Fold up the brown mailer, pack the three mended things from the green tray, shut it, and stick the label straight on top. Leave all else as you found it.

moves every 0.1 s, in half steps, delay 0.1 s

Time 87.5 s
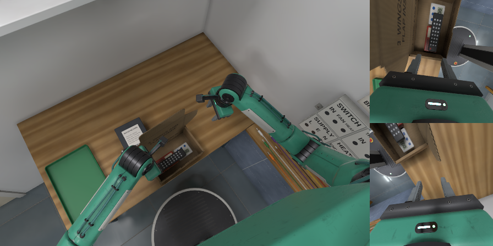C569 R541702338490599501460495592050e624677298 L481709283524595518560500420053e421670189

R469468517490466503500e495444583 L427470462522500470500
R464476505492476503500e487454563 L424474484522500470500
R461484491496486502500e480468546 L423480512522498470500
R458490481e477478534 L429488542524498470500
R462496477e478484526 L442496557522500472500
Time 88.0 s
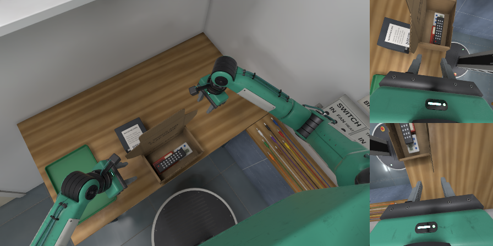C569 R531696340489599492440500580050e620666314 L461702279549580536560500420051e410654169

R477498484e485490515 L469498541513500483500
L493498515
hold
L506498496500500500500
hold
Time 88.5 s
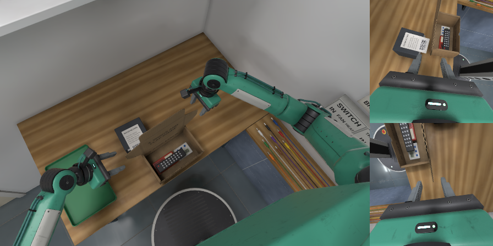C569 R527695337489599492441500580050e619665316 L455702286557571542560500420051e411656171

hold
hold
hold
hold
L506498498
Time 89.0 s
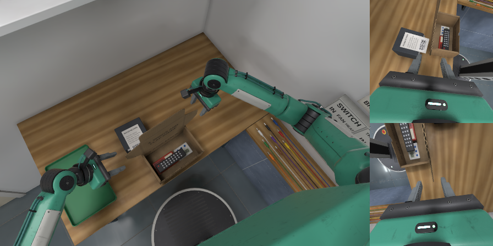C569 R527695337489599492441500580050e619665316 L454702286557571542560500420051e411656171

hold
hold
L502498500
hold
Le491490507
Le473468512
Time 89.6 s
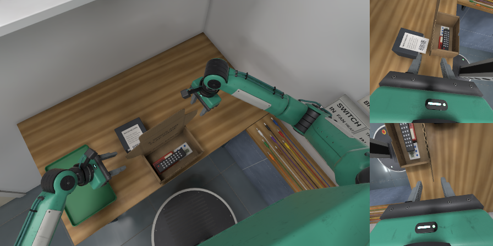C569 R527695337489599492441500580050e619665316 L455702286557571542560500420051e410655171

Le461452517
Le459450519
Le464452521
Le468454523
Le472458522
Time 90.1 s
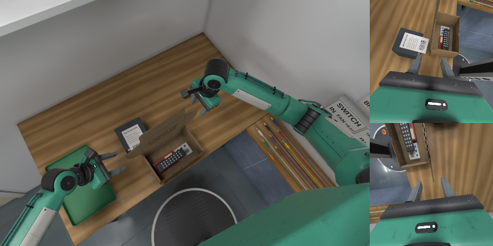C569 R527695337489599492441500580050e619664316 L455702286557571542560500420051e400641176

Le474460522
Le476462524
Le480464524
Le484470521
hold
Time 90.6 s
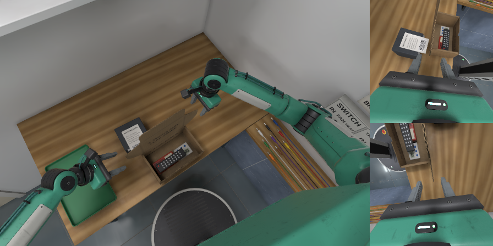C569 R527695337489599492441500580050e619665316 L455702286557571542560500420051e394631181

hold
hold
R500522498498500498500 L517516509
R496548496 L530532520498500498500
R494558496498500498500 L536540525496502496500
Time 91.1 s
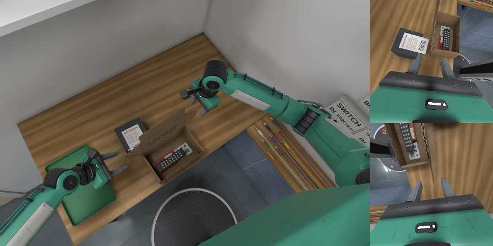C569 R526701337490599491441501580050e618666315 L458706288557570542560499420051e395634184

R496550498498500498460 L532536523496502498460
R498530496498500498460 L521522512498500500460
R500508496500500500460 L508506503500500500460
R502498496500500502476
hold
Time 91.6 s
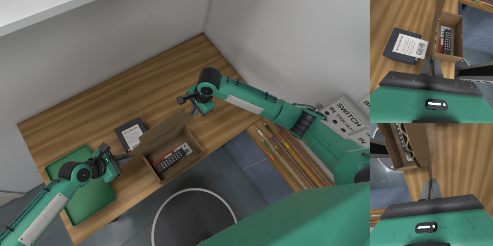C569 R525708337491599489441503580002e617668313 L462711292558571540559497419002e397640189

hold
R504498500500504500500 L504498500500496500500
R518498501502518502500 L518498499500482502500
R532498499504534504500 L534498499500466504500
R540498499504542504500 L546498498502458504500
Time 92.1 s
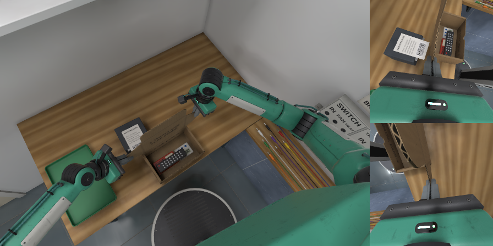C569 R528708337489599492452502587002e621668311 L465711292551571548569499428002e397640187

R540498497504546506500 L552498500502456502500e549574464
R538500497504548506500 L550500504504454502500e575600454
R536500493504554506500 L555502508504448502500e603618454
R538500493505560508500 L559500511506440502500e635630457
R535502491505564508500 L565502515508434499500e668632464
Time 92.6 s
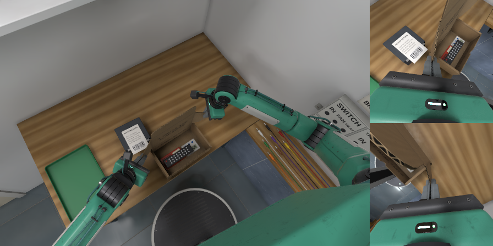C569 R538708335485599502498497600002e632672301 L478711294521569569594504467002e420667175

R533502491503564508500 L568502519508434499500
R526504498501566510500 L563502529508434499500
R513504511501568510500 L554502542508434497500
R493504535501568512500e465532465 L536504567510434497500
R473504558501564512500 L517504591510434497500e670534593
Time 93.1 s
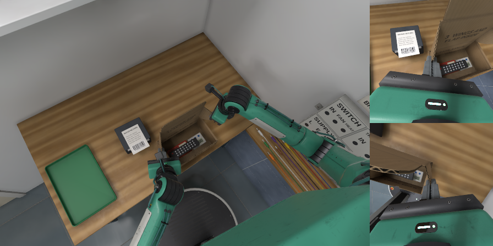C569 R543709338483597515557497582002e632679289 L493712304475563573595504530002e474692177

R455504568503558512500 L498504598510442497500
R445504567505550514500 L481504592512452499500
R448512556516532521500 L470512575521470508500
R456520550528512528500 L461518561530488520500e485500543
R460528547534502529500 L456524554536498525500e461502535
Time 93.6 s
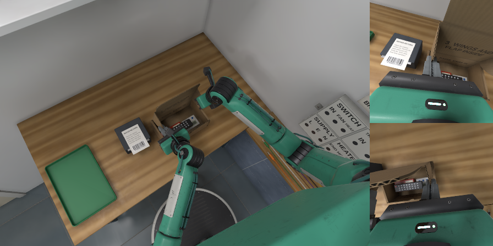C569 R531712355477592533583500556002e618684287 L488715327447548570579499561002e493693199

R458532552537500531500 L454528554536498527500e457500544
R454534556536498529500 L453530560536498527500
R455532558534498527500 L451530562534500525500
R469522539522498518500 L465518543521500516500
R487510511 L483506515
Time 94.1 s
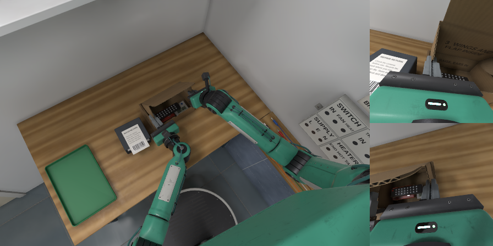C569 R520720369458570558582502557002e616687280 L477722342440512579579498561002e482692212

R498502496
hold
hold
R500502494500500502516
hold
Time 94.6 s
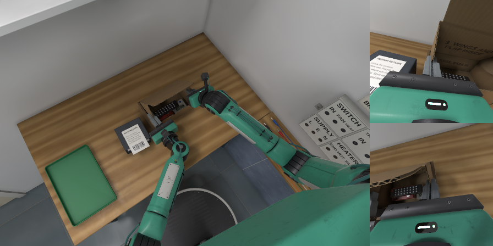C569 R520720370458569559582502557002e616687280 L476722342440512579579498561002e482692213

hold
R500496496500498500500
R500494496
R514472477500500500500
R532444455500502500500
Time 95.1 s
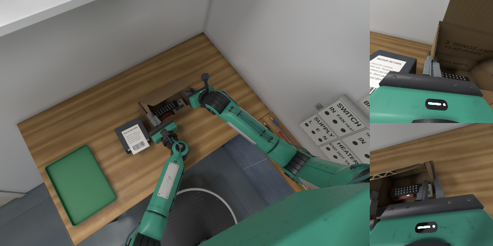C569 R521718368458570558582502557018e618687279 L476722342440513579579498561002e482692213

R543432460500500498500
R545436482500496496500
R539442509500482480500
R529444530503466464500
R509444541502456456500
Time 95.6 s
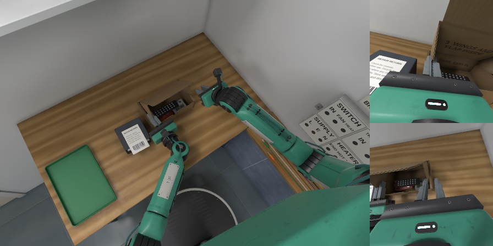C569 R532702366461575554574491567018e629680288 L476722342439513578579498561002e482692213

R489444543500454454511
R471444540500452456500
R457448534499450458513
R445458516497448462500
R436468497495448464513
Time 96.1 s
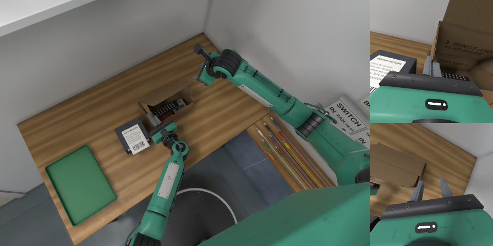C569 R524689376473589537528470591042e619664316 L476722342439513579579498561002e482692213

R432484479493446464500
R433494465493444466512
R434500457492444471500
R434502457490444473503
R434502457488444475500
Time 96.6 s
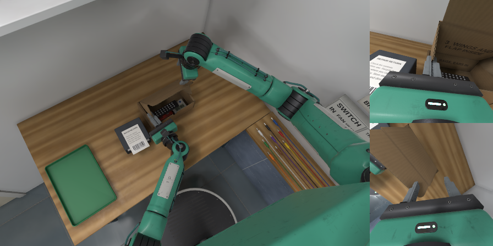C569 R506687368486597519471478593070e598655327 L476722342439513579579498561002e482692212

R434502457486444477500
R434502457491460485500
R438504457496480494500
R470520454
R508542453
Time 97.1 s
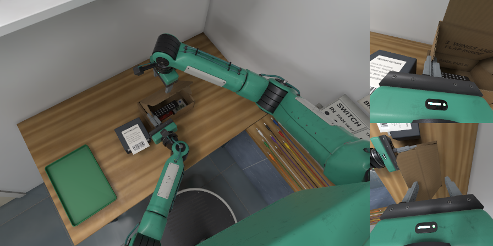C569 R491690357494599508442490581070e582651328 L476722342440513579579498561002e482692212

R525552462
R518552476500500500500 L502496500502500500500
R507552491
R500550500500500500492 L498496500
R498544504
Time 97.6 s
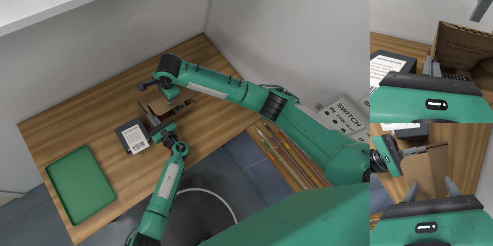C569 R494703352495600508442491581067e586657324 L476722342440512579579498561002e482692213

R496536506502500502483
R496530506
R496522504502502500495
R496520504
R495518506500500500497 L504496498502502498514
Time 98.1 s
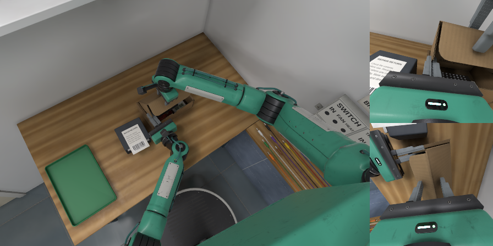C569 R493709354495599509442490581045e585659323 L476722342439512578579499562002e482692213

R496514504 L504496498
hold
R500506502500502502500
L502500496500500500500
L520494474
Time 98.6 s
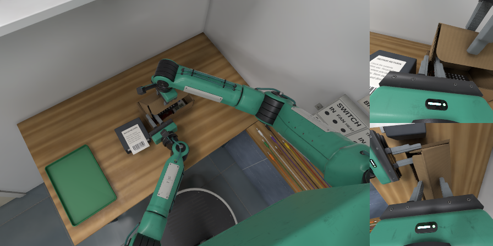C569 R492711354494600508442490581043e584659323 L476722342440512579579498561016e482692212

L542488446498502498484
L525496442479504488500
L490506457458506475500e508504447
L477518484466506477500e498500480
R500502500502500500503 L481528508
